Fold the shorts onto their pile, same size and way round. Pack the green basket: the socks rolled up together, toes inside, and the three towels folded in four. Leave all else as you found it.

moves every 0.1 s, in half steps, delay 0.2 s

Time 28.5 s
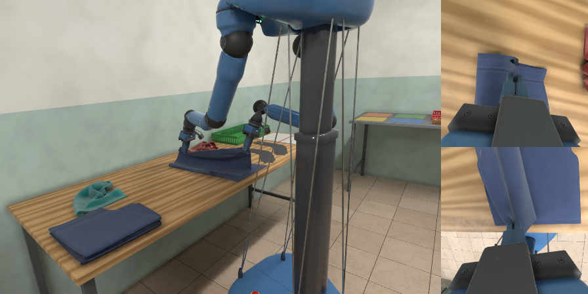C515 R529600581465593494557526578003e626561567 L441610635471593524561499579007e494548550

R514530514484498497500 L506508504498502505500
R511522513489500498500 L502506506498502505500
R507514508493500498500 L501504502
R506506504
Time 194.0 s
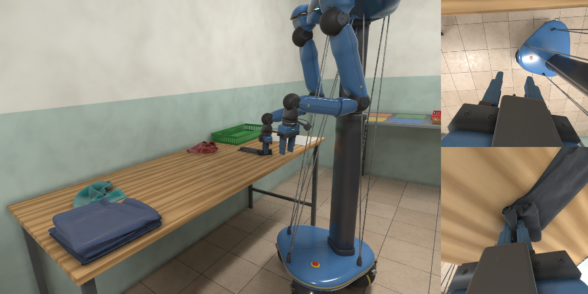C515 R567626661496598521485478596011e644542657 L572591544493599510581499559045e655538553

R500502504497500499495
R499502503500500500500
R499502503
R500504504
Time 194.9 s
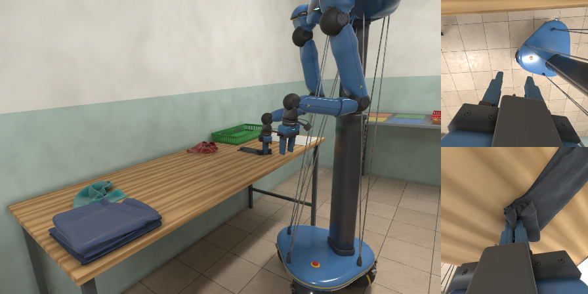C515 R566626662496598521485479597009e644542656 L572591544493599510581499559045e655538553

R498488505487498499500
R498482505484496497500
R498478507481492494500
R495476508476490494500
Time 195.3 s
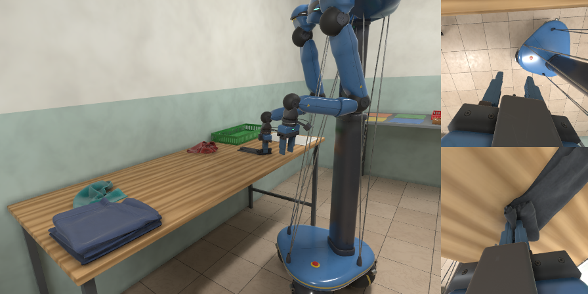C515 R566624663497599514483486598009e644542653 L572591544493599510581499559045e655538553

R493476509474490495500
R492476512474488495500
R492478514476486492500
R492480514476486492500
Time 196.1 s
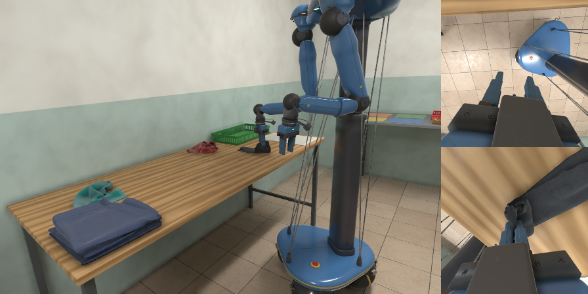C515 R563615668508597478465524591009e628544650 L572591544493599510581499559045e655538553

R487500518479482489500
R485500518479482489500
R487500518481484490500
R490498514486488492500
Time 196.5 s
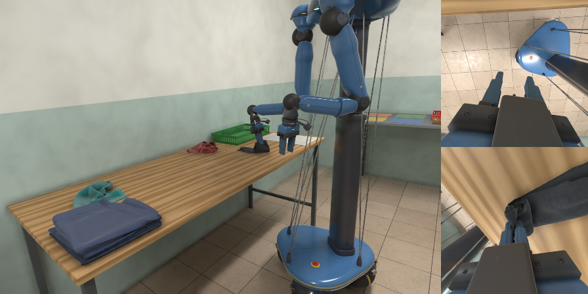C515 R560614672520591463457542580008e615545657 L572591544493599510581499559045e655538553

R493498509492490495500
R496498506494494496500
R499500503
R500500500500498500500
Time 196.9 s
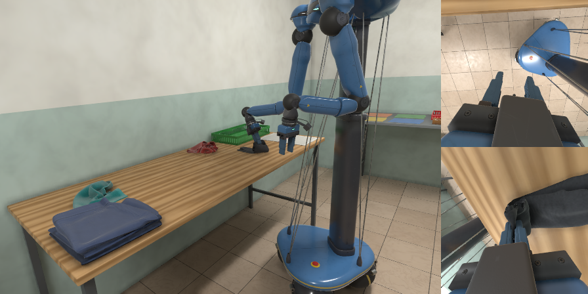C515 R558614675529585457453552571008e608544661 L572591544493599510581499559045e655538553

hold
hold
hold
hold
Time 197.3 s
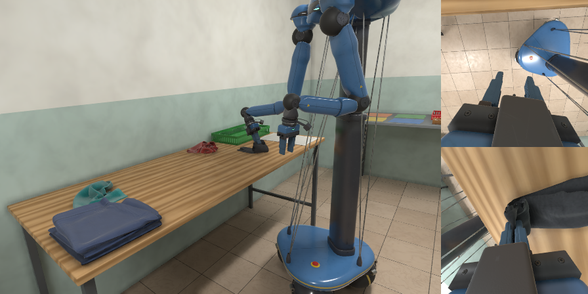C515 R558614675530585457452552571008e608544661 L572591544493599510581499559045e655538553

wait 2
R497500503497498499500
R495500508497494499500
R492500512495490498500
R488502513494486496500
R485502516494486496500
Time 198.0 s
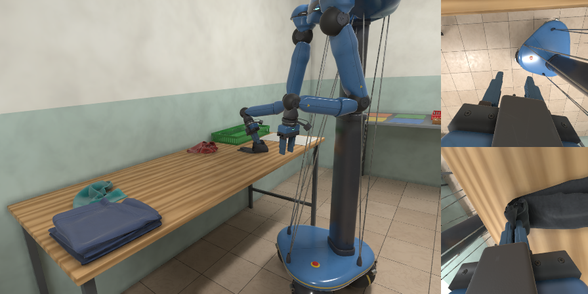C515 R557614677532584456450554567008e604543663 L572591544493599510581499559045e655538553

R484504519494484496500
R484508519493484494500
R485510516493486494500
R485512516493486494500
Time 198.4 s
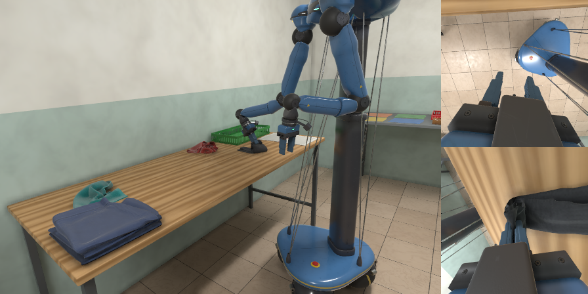C515 R554615680539581457445559560008e598541667 L572591544493599510581499559045e655538553

R487514516493486494500
R488514513495490493500
R491514510496492495500
R494510507
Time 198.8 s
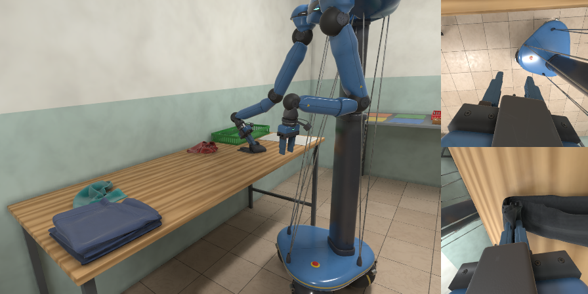C515 R551618683548576457443565551008e586536673 L572591544493599510581499559045e655538553

R497504503497498499500
hold
R500500500500498500500
hold
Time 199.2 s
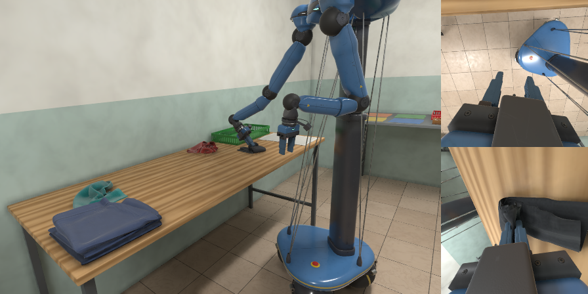C515 R550620685551574457443567548008e577531678 L572591544493599510581499559045e655538553

hold
hold
R497506503
R495510504500500500503
hold
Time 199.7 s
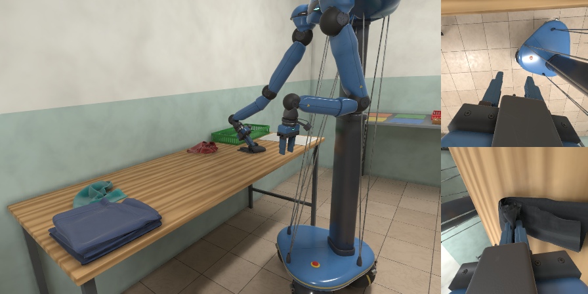C515 R550621685551575457443567548008e576530679 L572591544493599510581499559045e655538553

R500500500500500500516
R504494499
R504486499
R494480507501500502500
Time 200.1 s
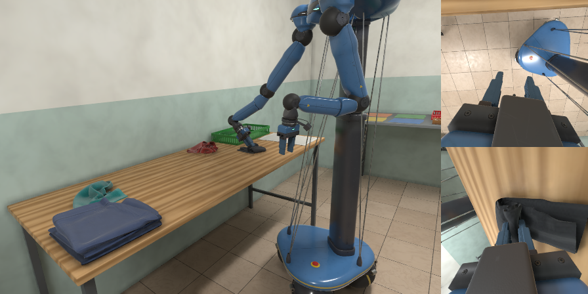C515 R549622685551575457443567548024e574529680 L572591544493599510581499559045e655538553

R482478515
R478476517501500504500
R480474516503500503503
R489476511506500504500
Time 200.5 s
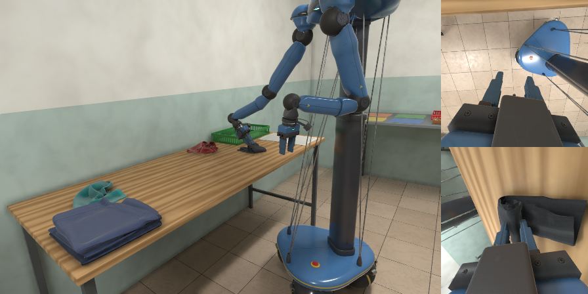C515 R547617687550575458442566548024e576530679 L572591544493599510581499559045e655538553

R497478503507500508505
R505478496509502512500
R506476493512504515507
R510476492515504518500
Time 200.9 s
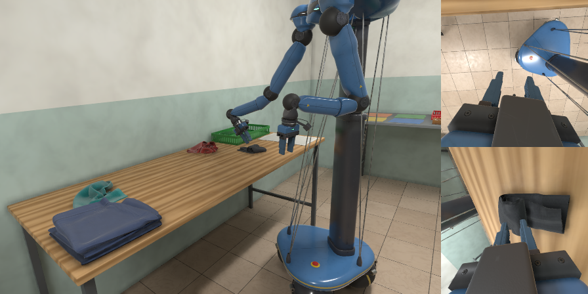C515 R545612689546580461439560552029e584535674 L572591544493599510581499559045e655538553

R513478489518504519500
R515482488518504519500
R513486489514504516503
R511490489511502511500
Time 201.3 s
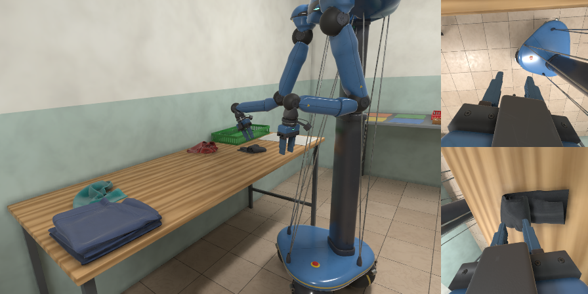C515 R547607687533590470433544560032e599542666 L572591544493599510581499559045e655538553

R508494493507502508500
hold
hold
hold
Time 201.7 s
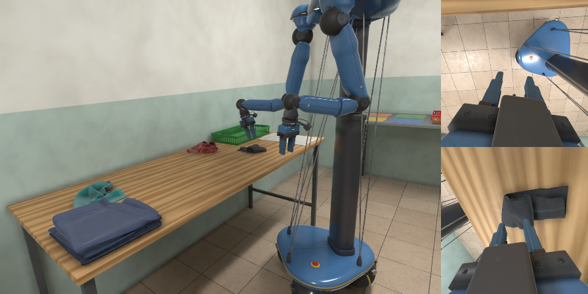C515 R549605685525594477431534564035e605544662 L572591544493599510581499559045e655538553

hold
hold
R505500496503500503503
R511500494507502508508
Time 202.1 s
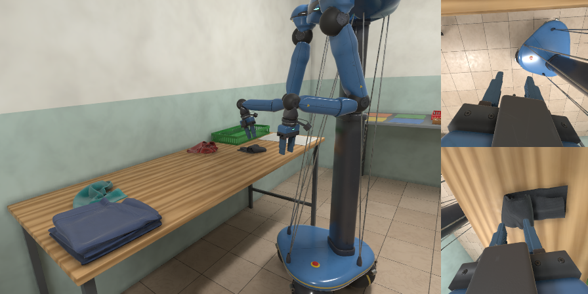C515 R549605685525594477431534564035e605543662 L572591544493599510581499559045e655538553

R515502490511504511500
R520506486514504514516
R523510483517504517500
R523514483520504518508
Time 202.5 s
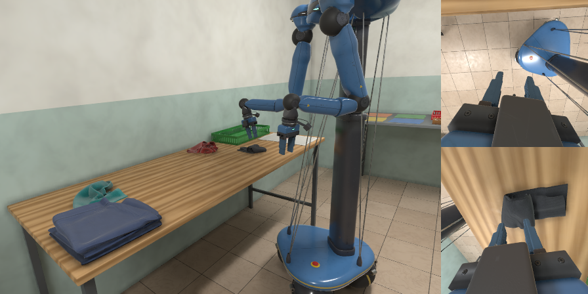C515 R551605684520596481431527567043e611544659 L572591544493599510581499559045e655538553

R520518486520504518500
R519520487517504517506
R517522487514504516500
R515524490516504515503
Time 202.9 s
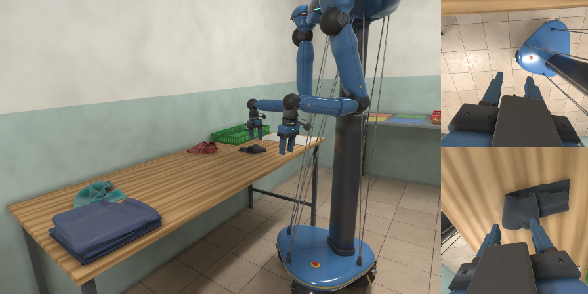C515 R556609680504600496431506572065e629544650 L572591544493599510581499559045e655538553

R512530493516502515500
R512538493516502515500
R509542495512502510500
R505542496507502506500
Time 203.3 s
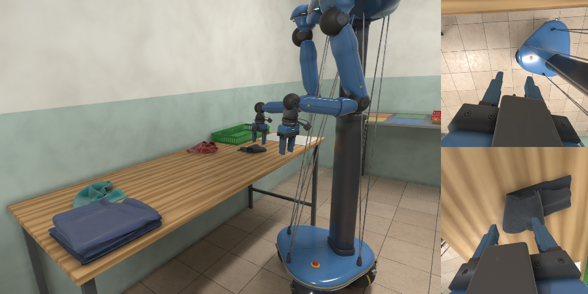C515 R559615678493599508433489573068e640542648 L572591544493599510581499559045e655538553

R501538497
R500530500501500502500
R500520500
R502512499
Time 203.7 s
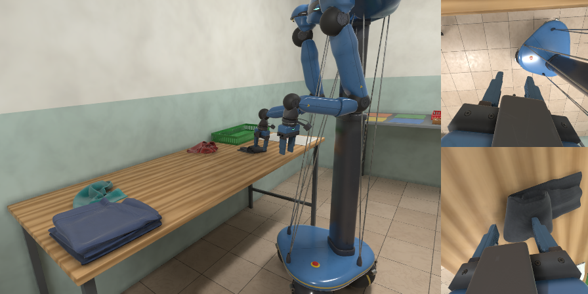C515 R560623677489599513434483573068e641542648 L572591544493599510581499559045e655538553

R502506499
R500502500
hold
hold
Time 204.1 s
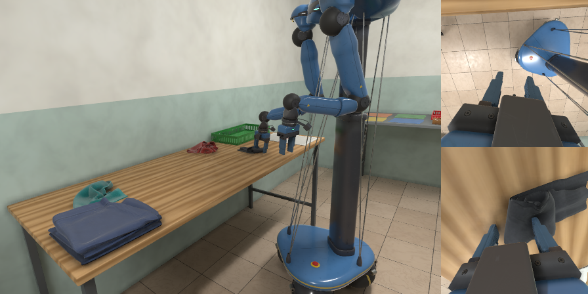C515 R560626677488598513434482573068e640542648 L572591544493599510581499559045e655538553

hold
hold
R500502500500500500495
R499502503500500500488
hold
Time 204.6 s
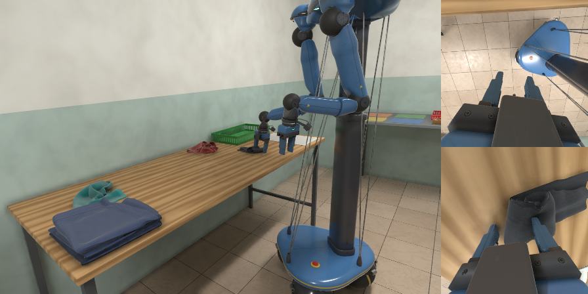C515 R560626677488598513434482573068e640542648 L572591544493599510581499559045e655538553

R497502503499500498489
hold
R499502503499500498490
R499502503500500500490
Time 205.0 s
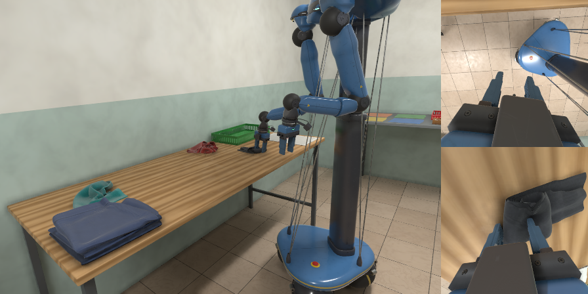C515 R560626678488598514434482573049e639543648 L572591544493599510581499559045e655538553

R499502503500500500493
R499502503
R499504503497500499493
R497504503
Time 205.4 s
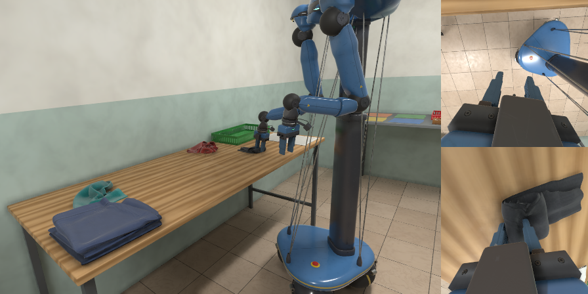C515 R559626678487598514434481573033e639543648 L572591544493599510581499559045e655538553

R497504503499500498492
hold
R498504501499500498493
R499504503
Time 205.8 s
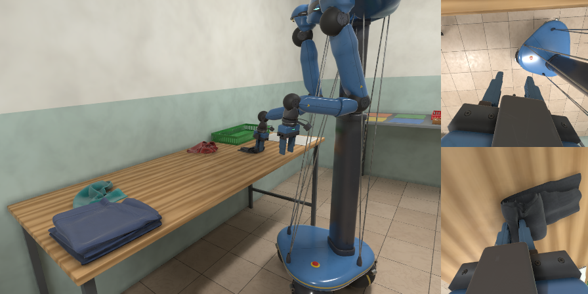C515 R559626679488598513434482573019e638543648 L572591544493599510581499559045e655538553

R499506503500500500493
R497506503500500500493
R497504503500500500495
R497504503499500498495
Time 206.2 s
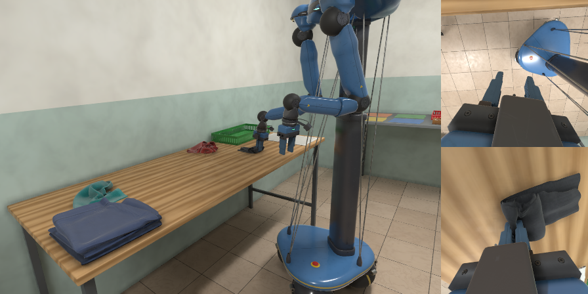C515 R558626679488598513434482573010e638543649 L572591544493599510581499559045e655538553

R497506503499500498495
hold
R499504503
hold
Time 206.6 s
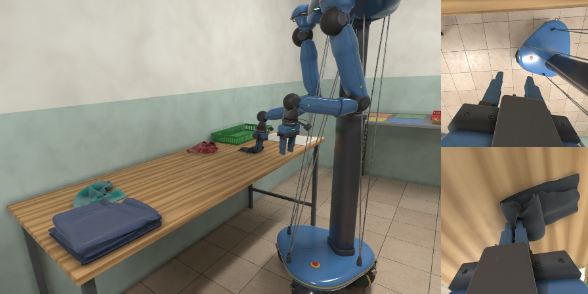C515 R558626680488598513434482573009e637543649 L572591544493599510581499559045e655538553

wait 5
R498500501497500499500
R498492501497498497500
R497484503494498496500
R495478504491498493500
R491474505490498491500
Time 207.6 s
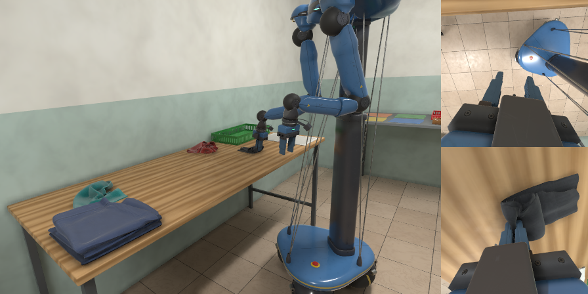C515 R558625680489599512433484573009e636543649 L572591544493599510581499559045e655538553

R491470505489498489500
R490472508489498487500
R488474509487498488500
R483476513487496488500
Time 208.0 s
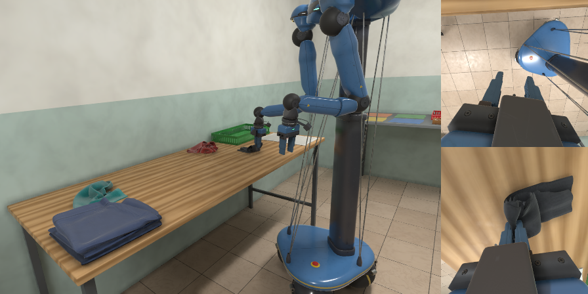C515 R556620681495600505432493573009e632544649 L572591544493599510581499559045e655538553

R481476513486496486500
R480480514486496486500
R478486517486494486500
R477492517486494486500
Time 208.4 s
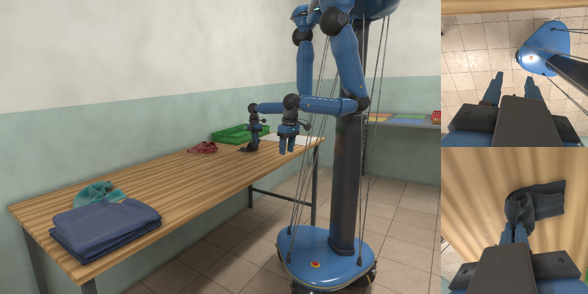C515 R552613684506600494430508571009e619545654 L572591544493599510581499559045e655538553

R477496517487496488500
R477498517489496489500
R475500520489494489500
R475500520489494489500
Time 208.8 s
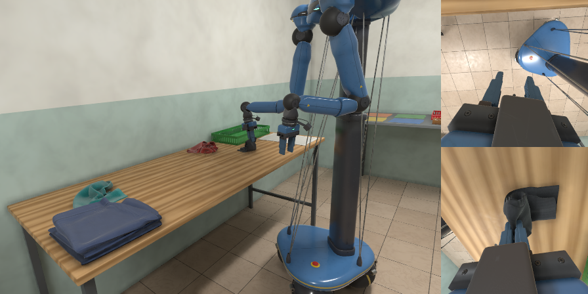C515 R547612688516598485429522567009e607544661 L572591544493599510581499559045e655538553

R477500517489496489500
R478502517492496490500
R478506517492494490500
R478512515491494488500
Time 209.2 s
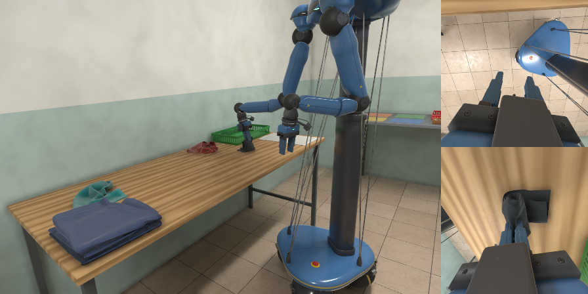C515 R543612691524595479429532563009e598542666 L572591544493599510581499559045e655538553

R480518514491496488500
R483520513492496490500
R489516511493496494500
R494510507497498497500
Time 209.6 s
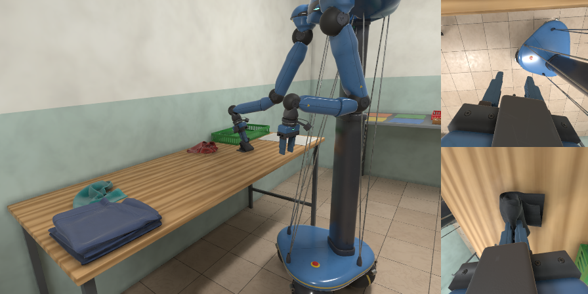C515 R537616695534590473430543557009e582534675 L572591544493599510581499559045e655538553

R496506501497500497500
R498502501
hold
hold
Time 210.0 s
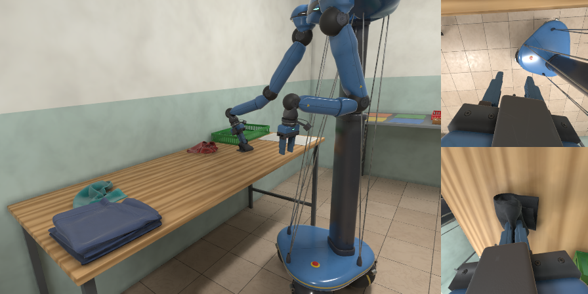C515 R536618696536588471430547555009e577531678 L572591544493599510581499559045e655538553

hold
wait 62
R495504504
R488510509
R481512513
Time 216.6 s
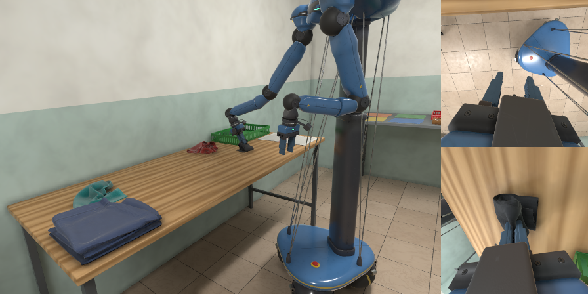C515 R536618696536589471430547555009e576530679 L572591544493599510581499559045e655538553

R480512514500498500504
R485508510
R491504505500500500515
R500498500
